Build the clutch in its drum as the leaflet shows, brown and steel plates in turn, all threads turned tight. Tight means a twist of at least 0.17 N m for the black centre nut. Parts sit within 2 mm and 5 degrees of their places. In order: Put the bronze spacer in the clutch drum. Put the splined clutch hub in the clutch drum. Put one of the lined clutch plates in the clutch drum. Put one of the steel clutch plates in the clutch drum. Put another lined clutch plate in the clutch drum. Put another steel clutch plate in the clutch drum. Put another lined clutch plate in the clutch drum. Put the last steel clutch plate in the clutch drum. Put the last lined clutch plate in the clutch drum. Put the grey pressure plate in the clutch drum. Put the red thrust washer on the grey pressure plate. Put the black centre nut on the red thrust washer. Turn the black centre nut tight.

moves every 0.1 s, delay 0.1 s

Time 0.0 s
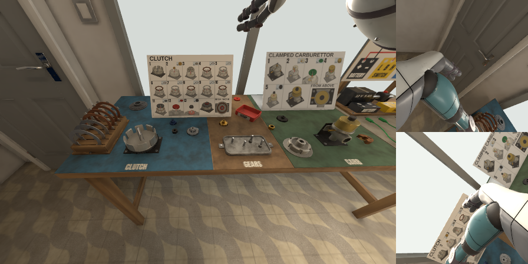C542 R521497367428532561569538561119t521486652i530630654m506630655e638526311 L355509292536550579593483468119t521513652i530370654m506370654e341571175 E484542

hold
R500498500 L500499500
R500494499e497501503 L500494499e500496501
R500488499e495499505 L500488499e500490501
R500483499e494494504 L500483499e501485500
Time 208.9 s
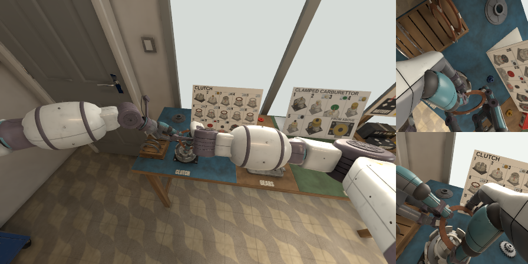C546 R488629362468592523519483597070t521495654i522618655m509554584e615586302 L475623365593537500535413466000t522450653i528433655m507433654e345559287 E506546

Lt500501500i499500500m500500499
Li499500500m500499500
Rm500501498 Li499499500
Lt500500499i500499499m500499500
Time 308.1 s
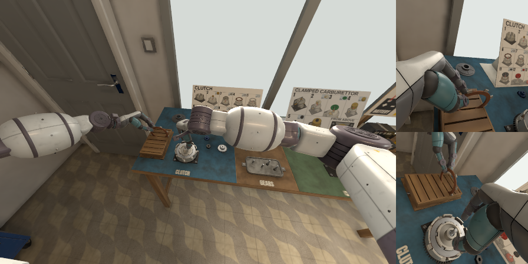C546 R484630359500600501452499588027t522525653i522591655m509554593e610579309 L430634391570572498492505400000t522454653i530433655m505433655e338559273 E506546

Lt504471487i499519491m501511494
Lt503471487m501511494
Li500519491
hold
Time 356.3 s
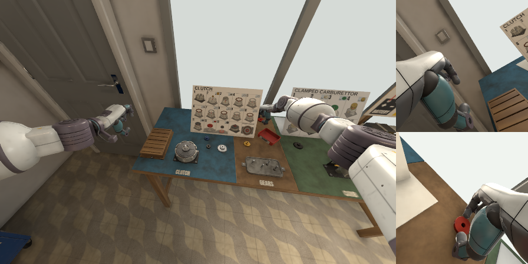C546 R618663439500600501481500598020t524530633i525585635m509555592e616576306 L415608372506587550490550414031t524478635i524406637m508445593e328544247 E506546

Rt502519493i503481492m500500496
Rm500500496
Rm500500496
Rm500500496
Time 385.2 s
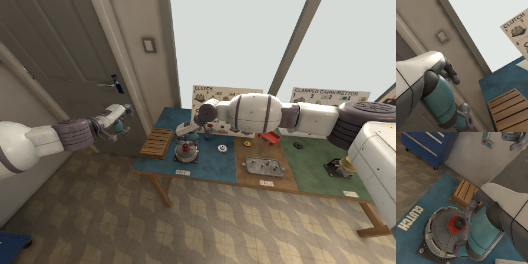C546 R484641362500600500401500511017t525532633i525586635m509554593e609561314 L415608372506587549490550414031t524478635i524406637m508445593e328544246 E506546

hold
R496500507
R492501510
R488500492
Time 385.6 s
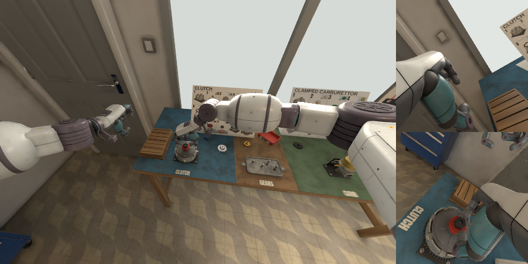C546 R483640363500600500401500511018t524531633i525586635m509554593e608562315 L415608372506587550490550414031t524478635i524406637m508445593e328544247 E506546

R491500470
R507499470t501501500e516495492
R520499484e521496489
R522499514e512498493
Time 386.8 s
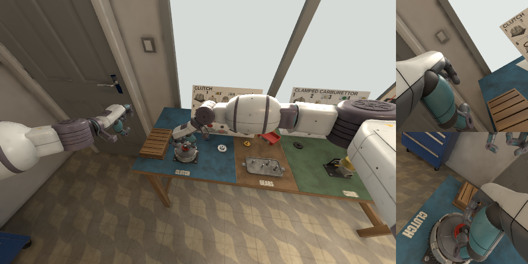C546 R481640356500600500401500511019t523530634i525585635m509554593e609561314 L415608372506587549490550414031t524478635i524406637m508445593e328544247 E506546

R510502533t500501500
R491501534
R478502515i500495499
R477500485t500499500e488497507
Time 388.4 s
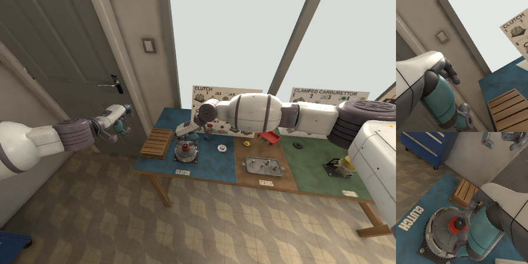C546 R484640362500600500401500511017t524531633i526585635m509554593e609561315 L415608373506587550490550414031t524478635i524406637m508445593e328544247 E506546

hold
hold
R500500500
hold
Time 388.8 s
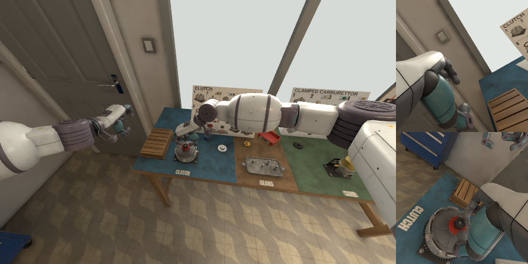C546 R484641362500600500401500511017t524531633i526585635m509554593e609561314 L415608372506587550490550414031t524478635i524406637m508445593e328544247 E506546

hold
R500500501
hold
R500500498500497500500
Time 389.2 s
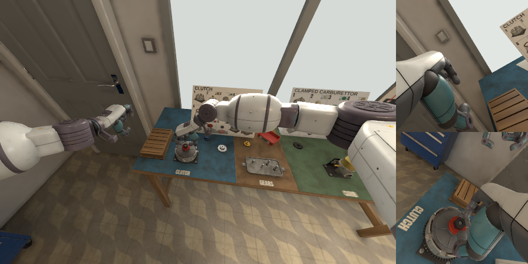C546 R484641362500600500401500511017t524531633i526585635m509554593e609561315 L415608372506587550490550414031t524478635i524406637m508445593e328544247 E506546

R499500495500491500500
R498501495500490500500t500502500i500497500
R499500497500494500500t500504500i501495500
hold
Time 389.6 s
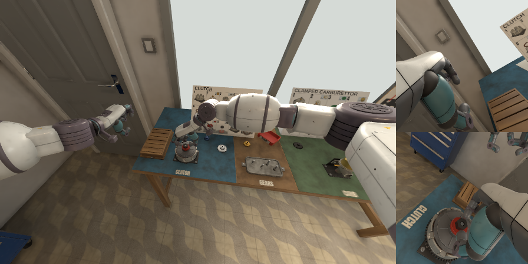C546 R483641361500600500400500502017t524532633i526584635m509554593e608563315 L415608372506587550490550414031t524478635i524406637m508445593e328544247 E506546

Rt500503500i501495500
Rt500502500i500495500
Rt500502500i500495500
Rt500503500i500501500
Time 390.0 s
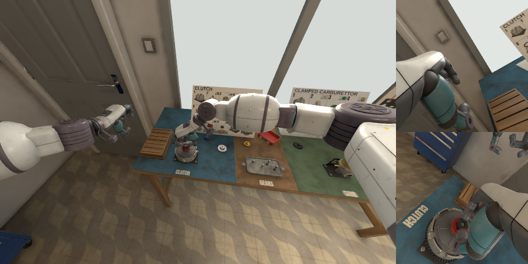C546 R483641361500600500400500501009t524536634i526578636m509554593e608563315 L415608372506587550490550414031t524478635i524406637m508445593e328544247 E506546

Rt500505497i501494497m500500498
Rt501511494i502487493m500499496
Rt502516492i504481491
R500500500m500500496
Rt501517493i503481491m500500496
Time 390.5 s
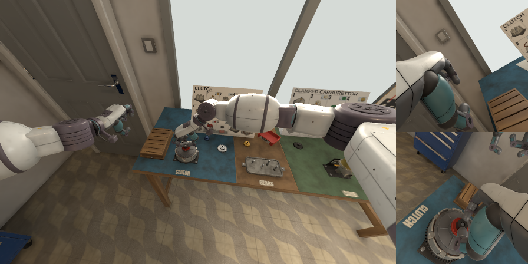C546 R483641361500600500400500501006t525538632i527577635m509553590e608563315 L415608372506587550490550414031t524478635i524406637m508445593e328544247 E506546

Rm500500496
Rm500500496
Rt503517492i503481490m500500496
R501501501500505500500
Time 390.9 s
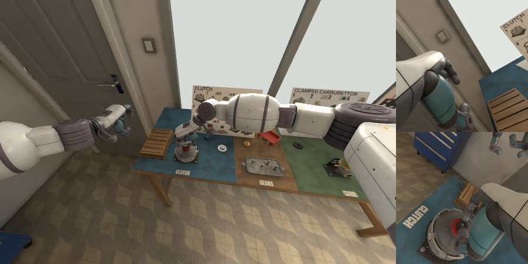C546 R483641361500600500400500501006t523538633i527577636m509554585e608563315 L415608373506587550490550414031t524478635i524406637m508445593e328544247 E506546

R501501500500515500500i502481489m500500497e507489499
R502501499500522500500
R502501499500525500500m500501498
R502501500500526500500
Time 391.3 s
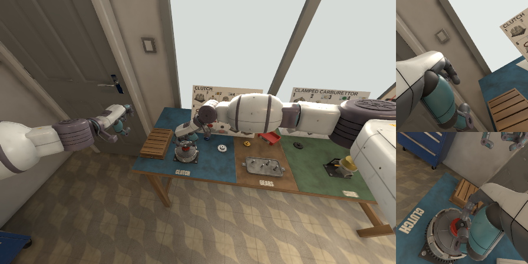C546 R483640361500600500402500518006t524538633i529576636m509554581e610559314 L415608372506587549490550414031t524478635i524406637m508445593e328544247 E506546

R501501500500526500500m500502498
R501501500500526500500
R501501500501526500500
R501501500501526500500e499516497
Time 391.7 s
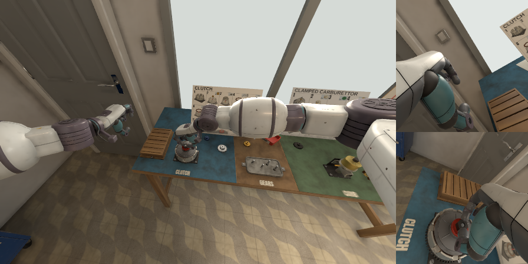C546 R484640361500600499415500552007t523538633i528576636m509556579e612559313 L415608372506587550490550414031t524478635i524406637m508445593e328544247 E506546

R501501500501526500500
R501501500500526499500
R500501499500526499500t505518492
R500501499500526499500e487515504
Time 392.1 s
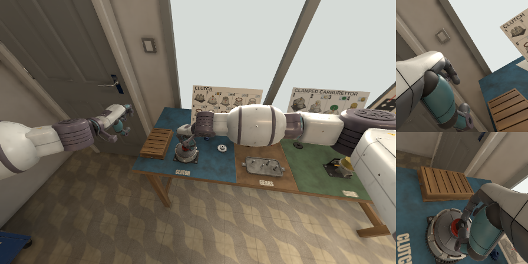C546 R484640361499600499439500579007t523538633i528576636m509556578e612566312 L415608372506587550490550414031t524478635i524406637m508445593e328544247 E506546

R500501499500526499500
R500501500500526499500
R499501499500526499500e480513506
R499501500500526499500
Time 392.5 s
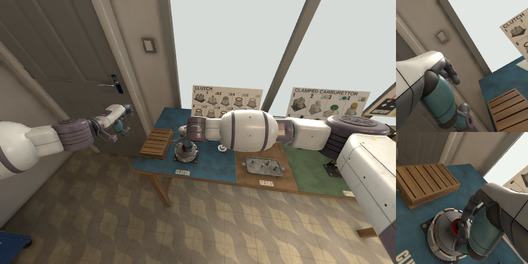C546 R484640360499600499471500596008t523538633i528576636m509556578e606573313 L415608372506587550490550414031t524478635i524406637m508445593e328544247 E506546

R499501500500526499500
R499501500500526499500e474512508
R499501500500526499500
R499501500500521499500
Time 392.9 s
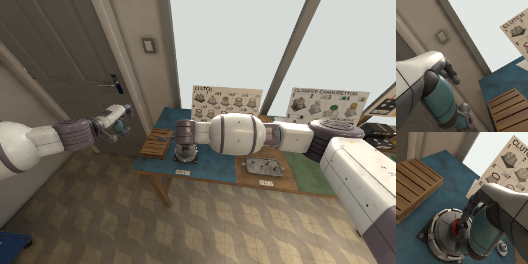C546 R484641360499600500507500600008t522537633i528576636m509556578e598578316 L415608372506587550490550414031t524478635i524406637m508445593e328544247 E506546

R499501500500512499500t508518492
hold
hold
hold
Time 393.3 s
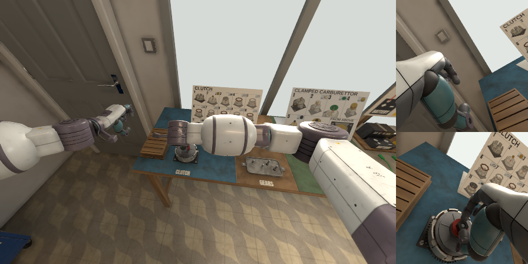C546 R484641360499600500525500597008t521537633i528576636m509556578e593581317 L415608372506587550490550414031t524478635i524406637m508445593e328544247 E506546

Rt505510497i501490495
Rt499500500i500499500
Rt500499500i500501500
Rt500499500
Rt501499500i500502500
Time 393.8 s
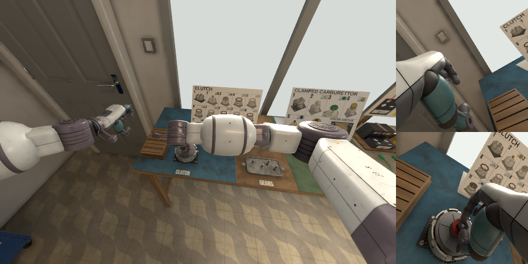C546 R484641360500600500525500597009t520537633i528576636m509556578e593581317 L415608372506587550490550414031t524478635i524406637m508445593e328544247 E506546

Rt501498500
Rt501494501i499505500m500500501
Rt503492500i498508499m500499506
Rt503494500i498506499m500500507
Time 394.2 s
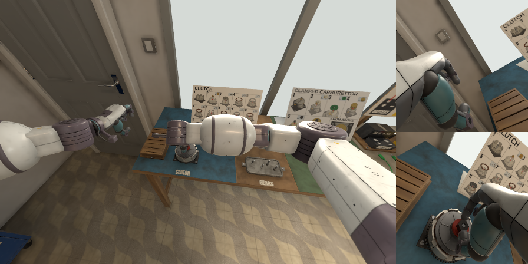C546 R484641360500600500526500597013t520533633i528579636m509556579e592581317 L415608372506587550490550414031t524478635i524406637m508445593e328544247 E506546

Rt502500500m500500507
Rt501503500i499501500m500500507
Rt501503500i499500500m500499506
Rm500499505
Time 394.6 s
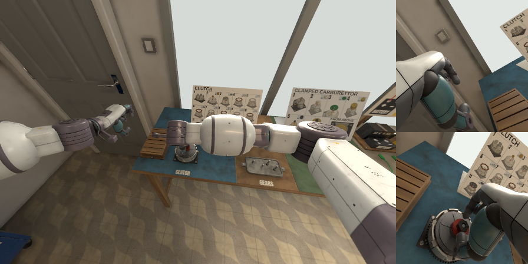C546 R484641360500600500526500597020t523530633i526585635m509555588e592581317 L415608372506587550490550414031t524478635i524406637m508445593e328544247 E506546

hold
hold
hold
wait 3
R500486500e501491504
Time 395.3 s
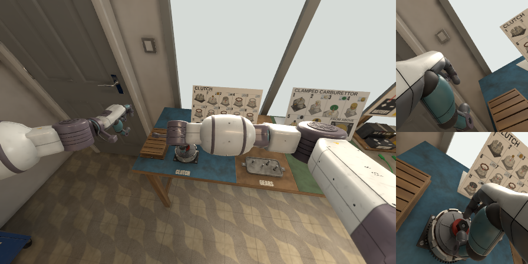C546 R484641360500600500526500597018t524531633i525585635m509554593e592581317 L415608372506587550490550414031t524478635i524406637m508445593e328544247 E506546

R503472499t500498500i500502500e504484505
R516466499504499499500t500494500i499506500e517480500
R533471497507498498500t500491503i499509503e532481491
R546477496510497498500t499490508i498510508e545483484
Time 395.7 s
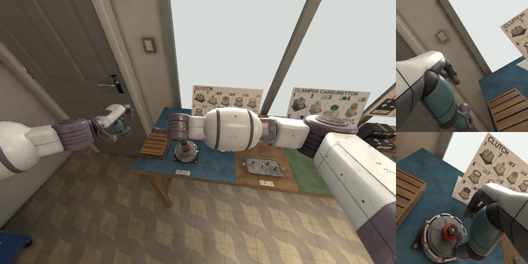C546 R489630359501600504525496597024t524527633i525589635m509554593e595576317 L416608372506587550490550414031t524478635i524406637m508445593e329544246 E506546

R552481495511497498500t497490514i497510513e551484478
R554484495511497498500t498491515i498506513e552485474
R553482496511497498500i499502508e552483470
R552484495511497497500i500502504e551485466
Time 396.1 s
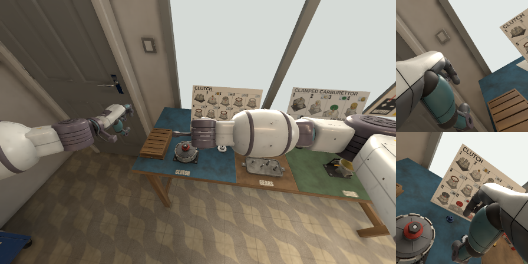C546 R509622358503598520520480596043t522514650i522601651m509554593e615569309 L415608372506587550490550414031t524478635i524406637m508445593e328544246 E506546

R553483495512497497500e550485461
R554483495512497497500e550486456
R553484495511497498500t500499500e549487452
R552485496511497498500e546488449
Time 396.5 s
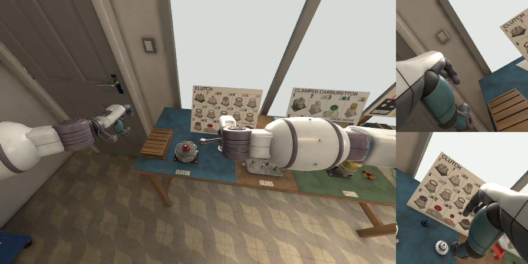C546 R532615357505593536515464592044t522514652i522603653m509554593e636563293 L415608372506587550490550414031t524478635i524406637m508445593e328544247 E506546

R548486497510497498500t500499500e541489448
R537489497508498499500e530491458
R525492498506499499500
R512497499
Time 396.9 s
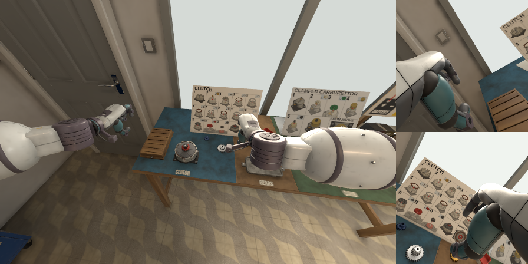C546 R549609356505588548510452587045t522513652i522603653m509554593e652558273 L415608372506587550490550414031t524478635i524406637m508445593e328544247 E506546

hold
hold
hold
hold
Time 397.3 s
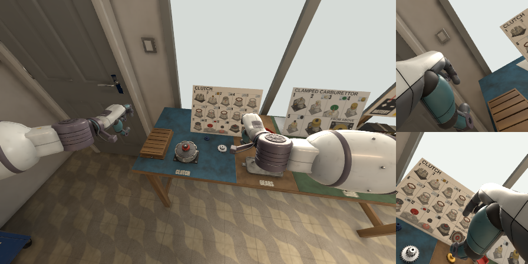C546 R551608356506587549510450586045t522513652i522603653m509554593e655557269 L415608372506587550490550414031t524478635i524406637m508445593e328544246 E506546

hold
hold
hold
hold
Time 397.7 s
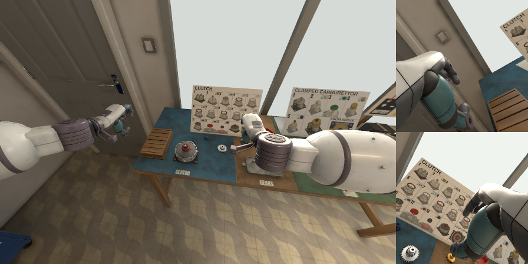C546 R551608356506587549510450586045t522513652i522603653m509554593e655557270 L415608372506587550490550414031t524478635i524406637m508445593e328544247 E506546

hold
hold
hold
hold
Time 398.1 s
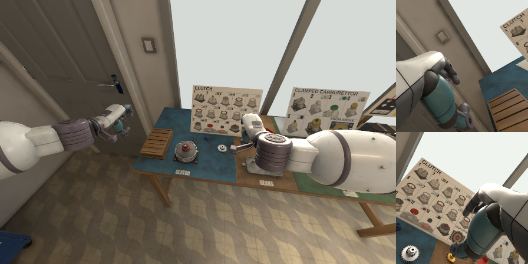C546 R551608356506587549510450586045t522513652i522603653m509554593e655557269 L415608372506587550490550414031t524478635i524406637m508445593e328544247 E506546

done
